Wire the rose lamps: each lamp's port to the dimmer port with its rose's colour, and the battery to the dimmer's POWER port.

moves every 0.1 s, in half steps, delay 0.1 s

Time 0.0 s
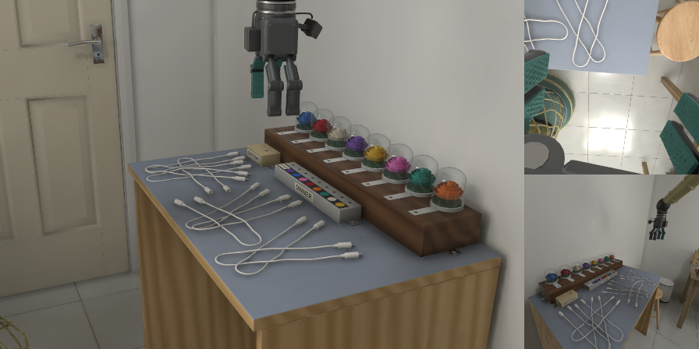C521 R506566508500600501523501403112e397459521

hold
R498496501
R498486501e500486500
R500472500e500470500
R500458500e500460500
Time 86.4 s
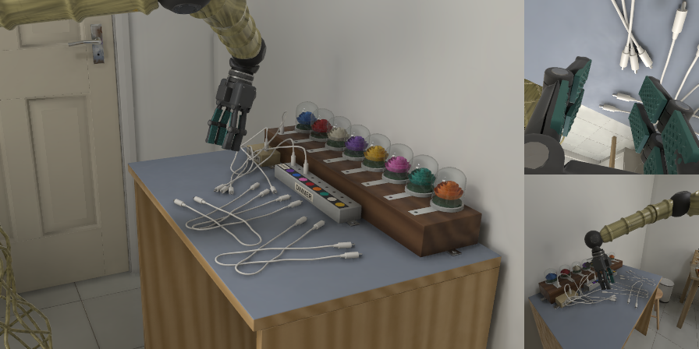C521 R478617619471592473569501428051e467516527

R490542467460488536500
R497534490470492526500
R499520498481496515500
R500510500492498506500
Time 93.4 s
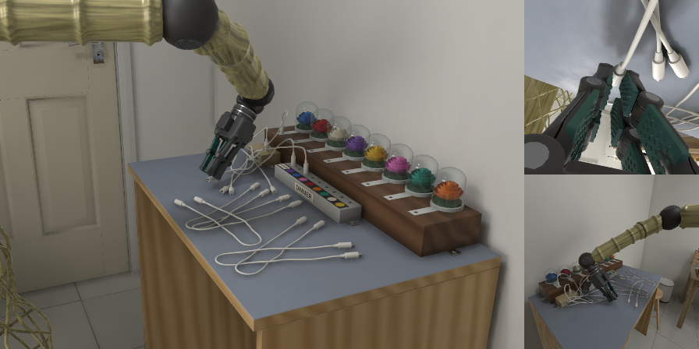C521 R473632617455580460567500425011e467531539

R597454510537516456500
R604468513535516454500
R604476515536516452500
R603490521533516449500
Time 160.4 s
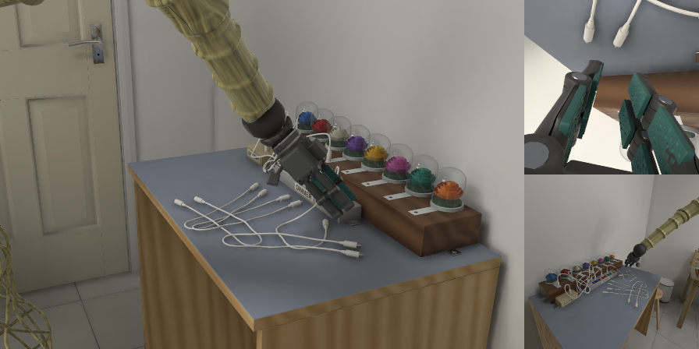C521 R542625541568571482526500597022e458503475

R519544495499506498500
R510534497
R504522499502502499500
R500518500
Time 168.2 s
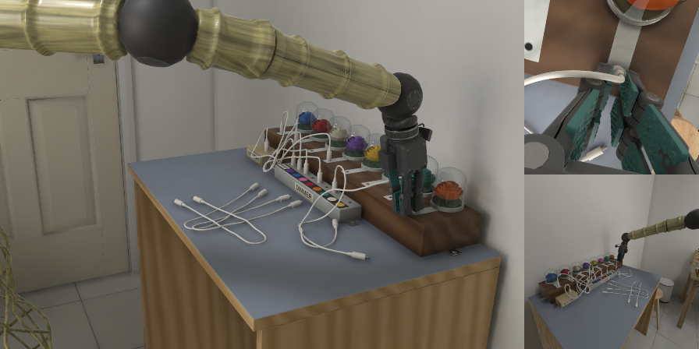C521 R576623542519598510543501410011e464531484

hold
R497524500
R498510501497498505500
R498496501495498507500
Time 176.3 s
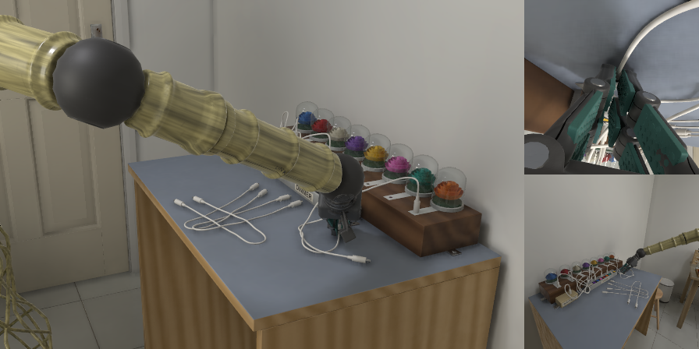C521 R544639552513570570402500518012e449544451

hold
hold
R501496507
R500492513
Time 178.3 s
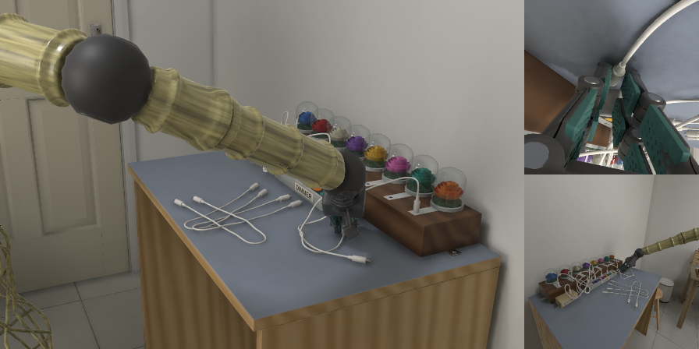C521 R547639555515570569402500520014e451544454

hold
hold
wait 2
R496500498
R497494492
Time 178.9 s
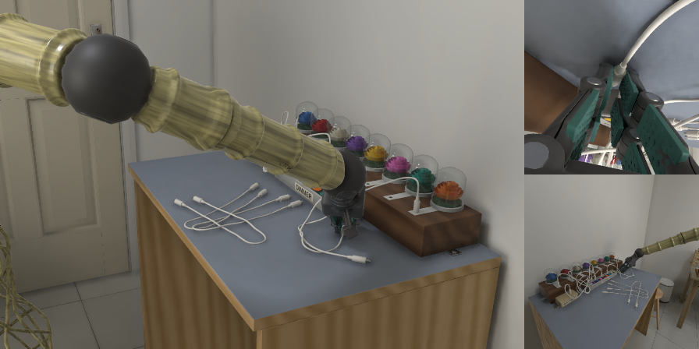C521 R546639555515571569402500520011e451544454

R496490488e490502485
R496486488e492496486
R497482492496498501500e499484496
R500476500490496503500
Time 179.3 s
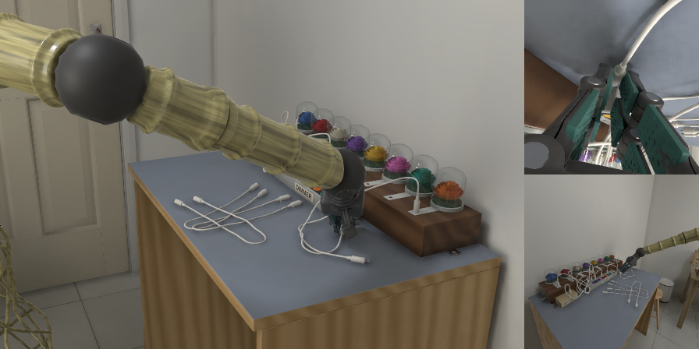C521 R546638553514571569402500520011e449543452

R502464506480486503500
R508450507472474504500
R512442509468456502500
R515444509466440499500
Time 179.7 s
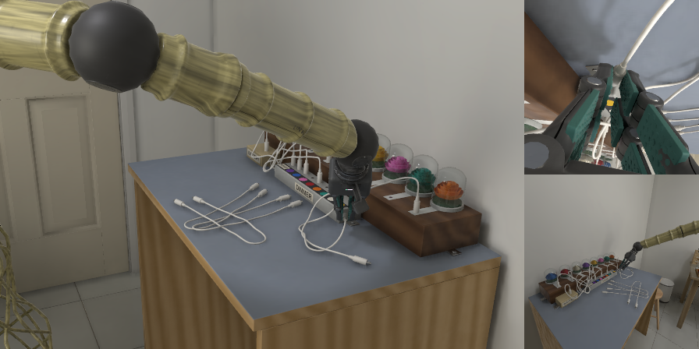C521 R546629553503581559400500505011e453534457

R515444509465432494500e537460590
R515444509465430492500e532462589
R512444509467430487500e526460581
R511444507469430483500e517456568
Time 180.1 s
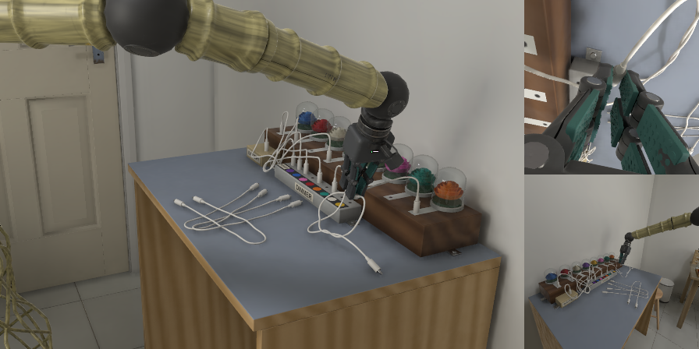C521 R550617554484593534410501457011e461525475

R512448506473432478500
R516454508475430474500
R523468513479430473500
R532484515482432471500e504478528
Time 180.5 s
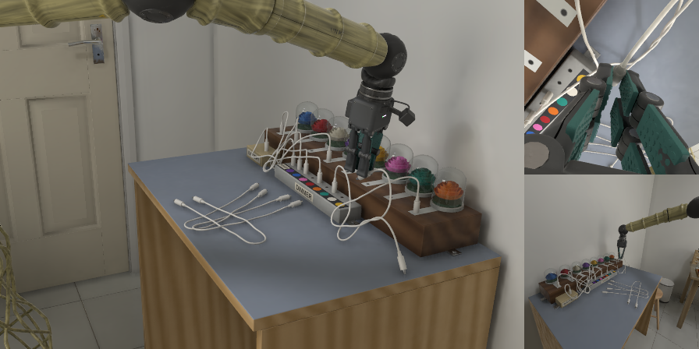C521 R553607556491599508444501417011e463515486

R534504517485432468500e501492512
R531518517491432466500e499498496
R527528515497432467500e494506477
R525532513501432466500
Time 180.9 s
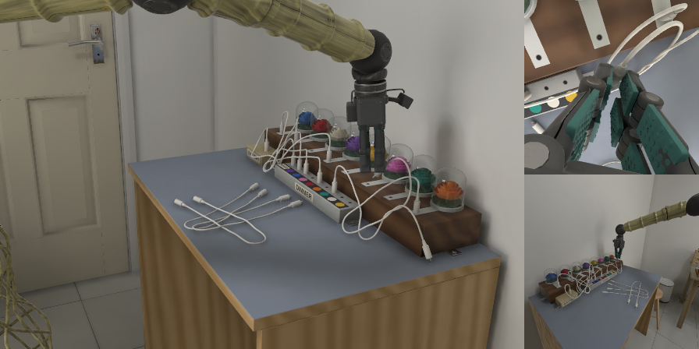C521 R560609559513599499492500400011e464512490

R523530510505436468500
R518526506507444474500
R511518501506458482500
R507512502504474489500e493524472
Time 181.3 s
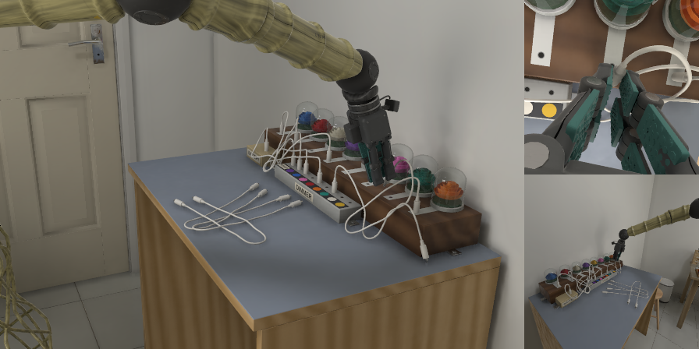C521 R565614561530595510532500405011e462515483

R502504503503488495500e498518484
hold
R498498501
hold
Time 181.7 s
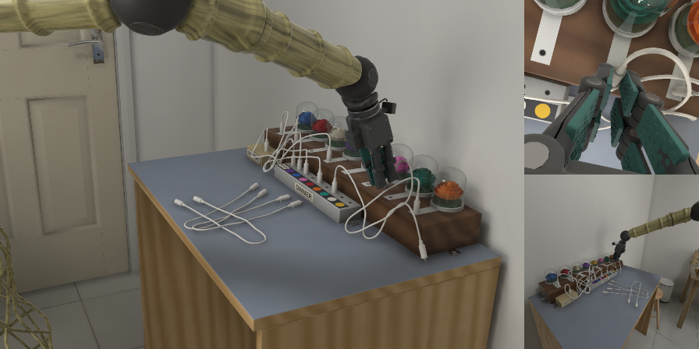C521 R566616561533593516543500410011e462518479

hold
hold
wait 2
R505516503
R511530507
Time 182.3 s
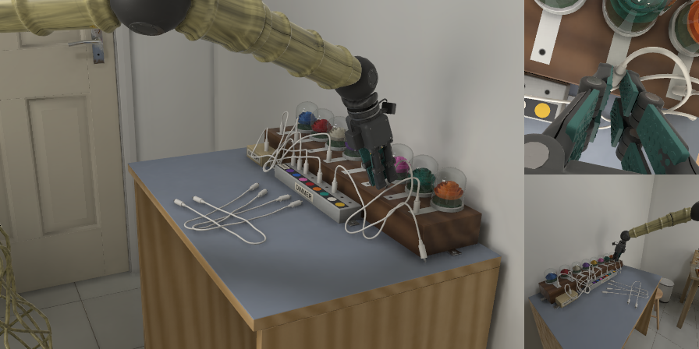C521 R565616561533593516543500410011e462518479

R516528510
R519514511
R511510504
R501514502
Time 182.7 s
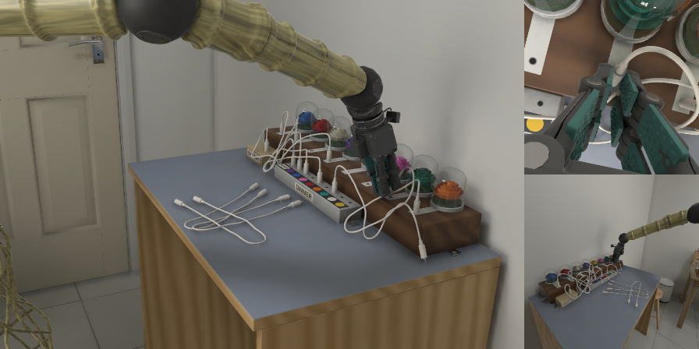C521 R569621563533593516543501410011e463522483

R500514500
R499514498
R495512497493500511500
R492502496489500519500
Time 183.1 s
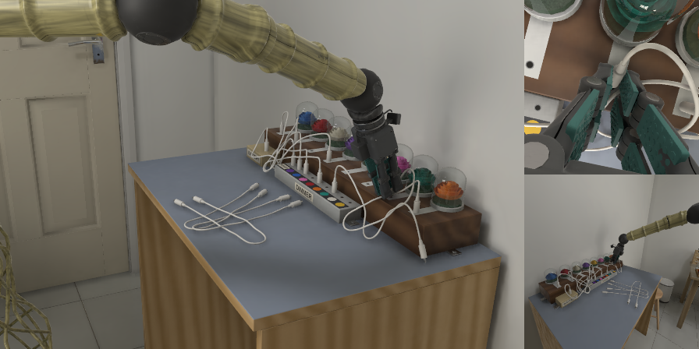C521 R569622563534593517543500410011e463523484

R486500495488500524500
R485500494487500525500e509516534
R486502495488500524500e507514535
R490504497492500519500e506510531
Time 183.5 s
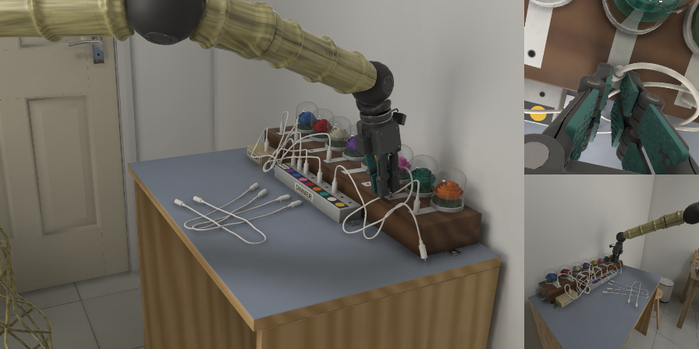C521 R567621562520598509543500410011e465524490

hold
R493506498497500505500
hold
hold
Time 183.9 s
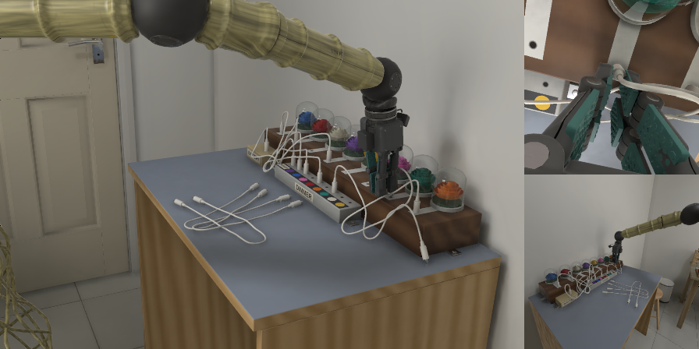C521 R567621561512599506543500410011e466525494

R496512498502500496500
R496518498504500489500
R495520497505500491500
R496522498503500498500
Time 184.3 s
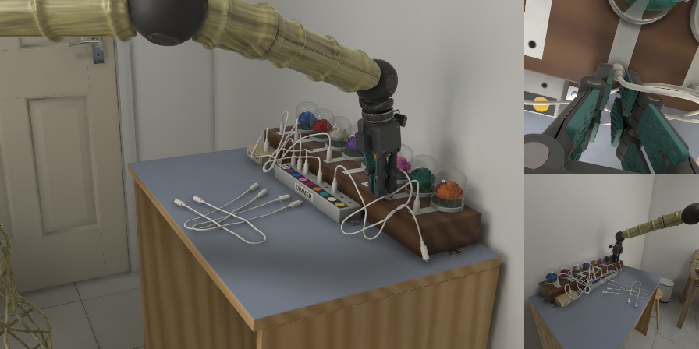C521 R566622561515599507543500410011e465524491

R501522502498500504500
R505524503495500509500
R502528503498500507500
R497532500
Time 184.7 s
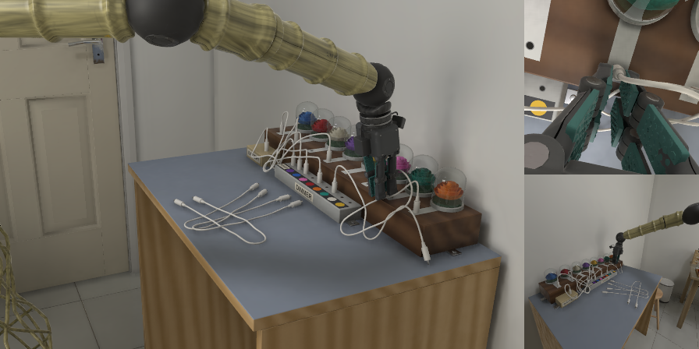C521 R566623561518598509543500410011e465524491

R497534500
R497532500498500504500
hold
hold
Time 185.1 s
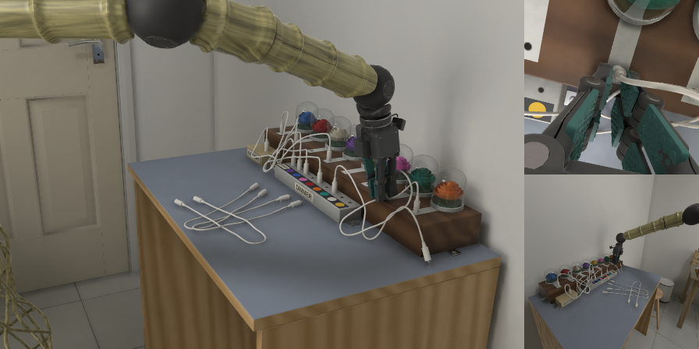C521 R567624561519598509543500410011e465525491

R497510500
R498498501496500508500
R498494501
hold
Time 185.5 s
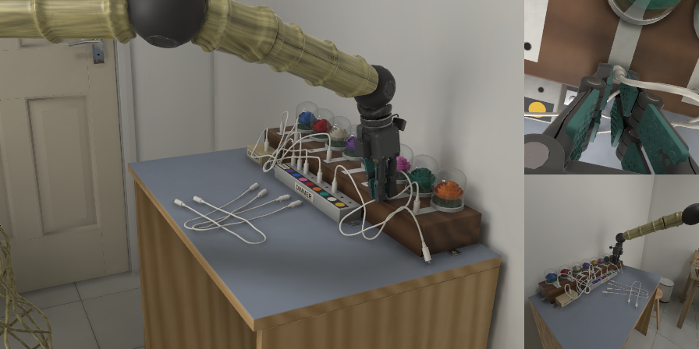C521 R567624561517598508543500410011e466524492

hold
R498496501500500500511
hold
hold
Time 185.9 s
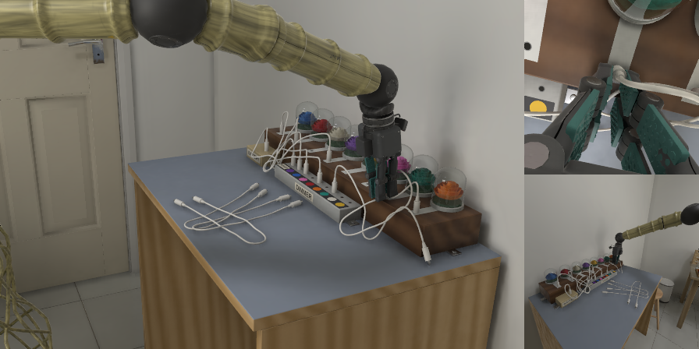C521 R567624561515599508543500410014e466524493

hold
R497494500
R493484498e497496487
R487470493
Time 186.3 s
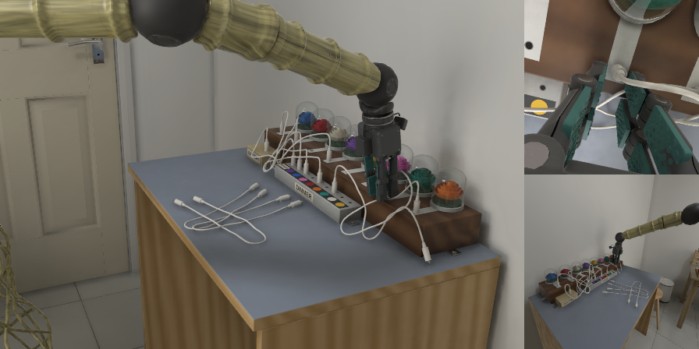C521 R566623561515599508543500410022e466524492

R477456490
R470450485500494500500
R466456483500482500500
R466464483500464500500e483484450
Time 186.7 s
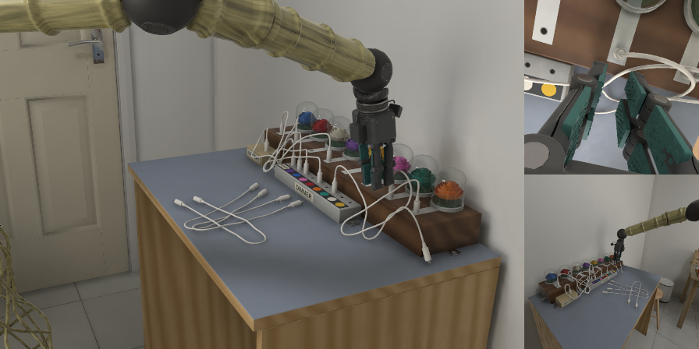C521 R562615559516598508544500410022e463518485

R466470483501444502500e485500448
R467478487500430503500e485508455
R466488496498424501500
R467496510500420500529
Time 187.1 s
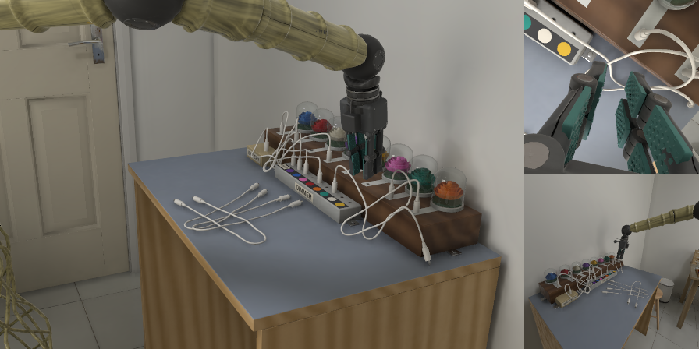C521 R555608556512598513570500428022e460516475

R472502517501420502500e501522494
R474510523498420501500e506528508
R478518527498420501500e510522523
R480516536492420499500e514514537
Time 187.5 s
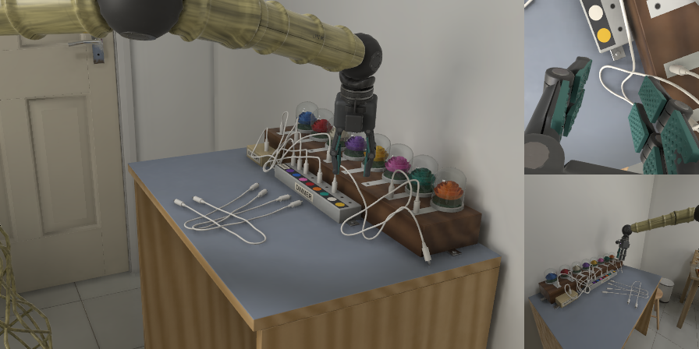C521 R549608558503598517598500481050e460520473

R478514540481422495500e518502552
R476512544473422488500e517488558
R475510545472420484500e513480553
R470510546471420479500e508472542
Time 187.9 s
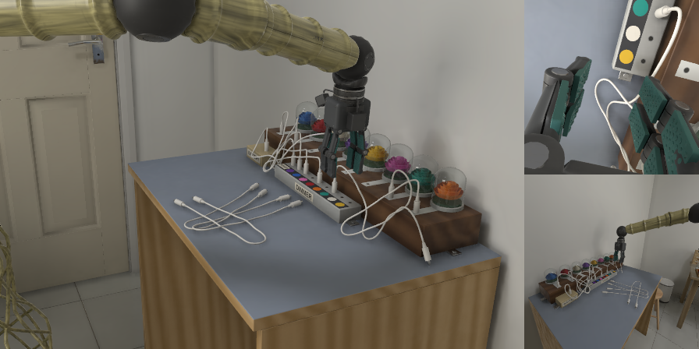C521 R544612567499600504588499547051e463520483

R467510546475420474500e504472528
R466510547481422472500e500474513
R463514547485422468500e496474498
R460514544491422466500e494482482
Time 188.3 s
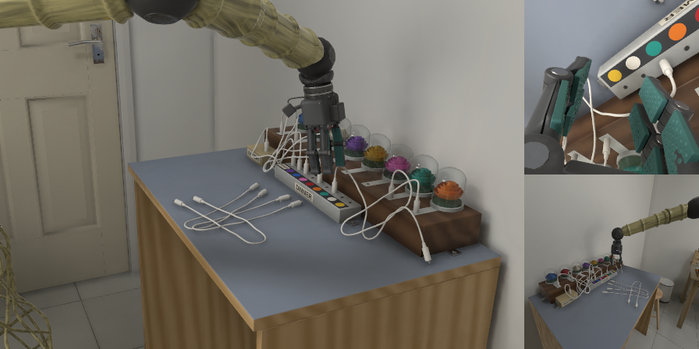C521 R538614576516598491551500586051e464515489

R458518540497420467500e491490469
R460522536501422466500e488502456
R460526534507422467500e486514443
R465530527511424469500e484532434
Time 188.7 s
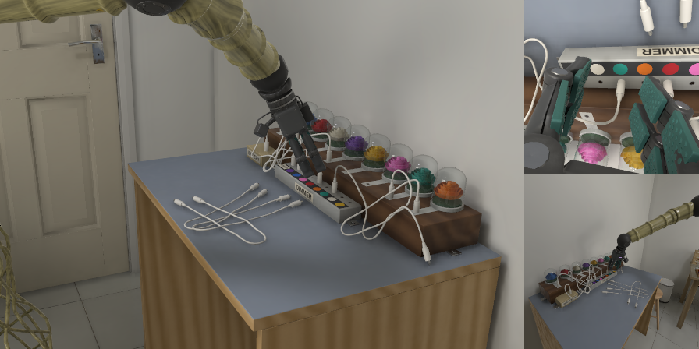C521 R529618585544590503493500600051e462512484

R474532515515434470500e480546426
R482528506517448476500e479552428
R490518500515464483500
R498510497511480491500
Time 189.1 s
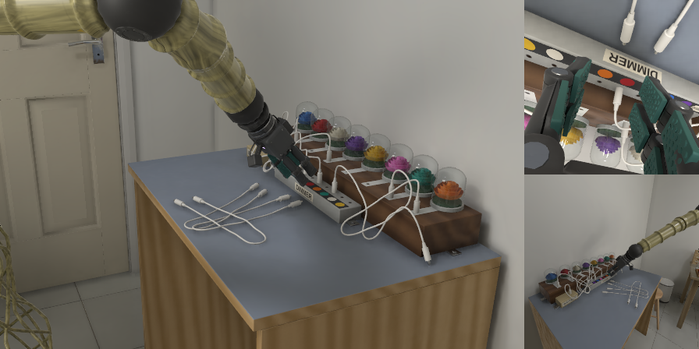C521 R522625591554575539441501580051e459520470

hold
hold
hold
hold
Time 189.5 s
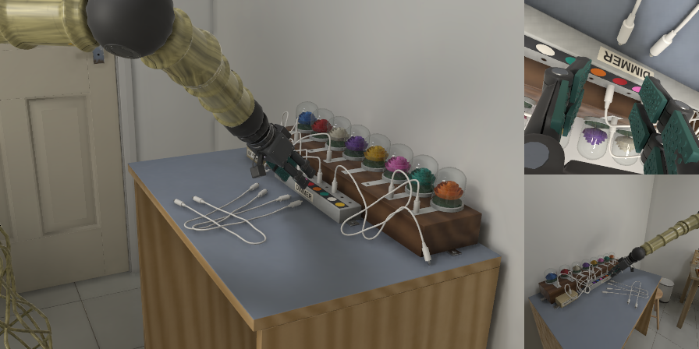C521 R522626590553571547433500575051e457524466

hold
hold
hold
hold
R501520502500500500471
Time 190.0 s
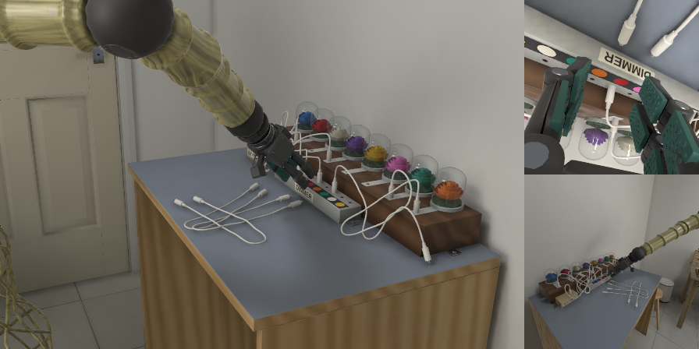C521 R522626590553571547434499575051e457524466

R501542502
R500548500
R498540501
R498532501
